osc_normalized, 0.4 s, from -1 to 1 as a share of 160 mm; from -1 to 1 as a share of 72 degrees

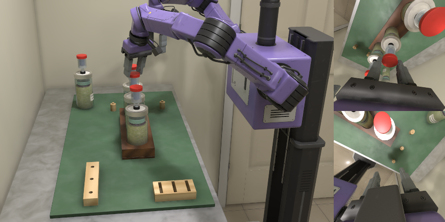R 394 -261 295, 0 0 -100, 63 -78 0, 56. L 497 -75 266, 15 -27 -95, 87 49 0, 41. Base. Camera 584 1337 735, -13 -91 -40, -99 14 1

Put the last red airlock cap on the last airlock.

[0.000, 0.000, 0.000, 0.000, 0.000, 0.000, -0.20, 0.001, -0.003, -0.039, 0.000, 0.000, 0.000, 0.24, 0.000, 0.000, 0.000]
